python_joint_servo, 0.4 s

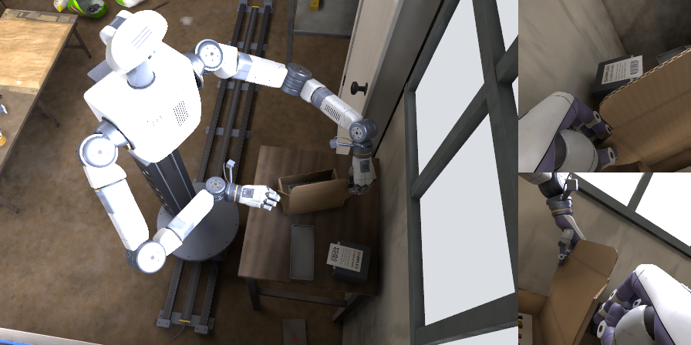R joints 46 23 -100 109 -46 -64 108, 465 102 150, 58 47 -67, 66 21 72, 0, tips 21 44 80, 17 48 124, 6 43 74, -10 41 66, -22 39 60. L joints 48 42 -39 70 80 -65 -28, 647 293 164, -7 -12 -99, -78 62 -2, 0, tips 15 -38 125, 21 -54 125, 4 -53 126, -13 -53 122, -27 -52 110. Torso joints 841. Base. Camera 812 -361 1435, -32 35 -88, 77 63 -3
right.servo_j([0.808, 0.395, -1.744, 1.906, -0.797, -1.111, 1.883])
right.gripper.move(0.000)
right.move_thumb(0.021, 0.044, 0.080)
right.move_index(0.017, 0.048, 0.124)
right.move_middle(0.006, 0.043, 0.074)
right.move_ring(-0.010, 0.041, 0.066)
right.move_little(-0.022, 0.039, 0.060)
left.servo_j([0.840, 0.741, -0.686, 1.227, 1.394, -1.142, -0.485])
left.gripper.move(0.000)
left.move_thumb(0.015, -0.038, 0.125)
left.move_index(0.021, -0.054, 0.125)
left.move_middle(0.004, -0.053, 0.126)
left.move_ring(-0.013, -0.053, 0.122)
left.move_little(-0.027, -0.052, 0.110)
torso.move(0.841)
base.move(0.000, 0.000, 0.000)

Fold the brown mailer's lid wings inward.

right.servo_j([0.805, 0.392, -1.744, 1.906, -0.798, -1.113, 1.881])
right.move_thumb(0.022, 0.044, 0.081)
right.move_ring(-0.010, 0.040, 0.067)
left.servo_j([0.782, 0.810, -0.704, 1.366, 1.291, -1.026, -0.194])
left.move_thumb(0.017, -0.062, 0.116)
left.move_index(0.020, -0.045, 0.121)
left.move_middle(0.004, -0.047, 0.122)
left.move_ring(-0.012, -0.049, 0.121)
left.move_little(-0.027, -0.051, 0.110)
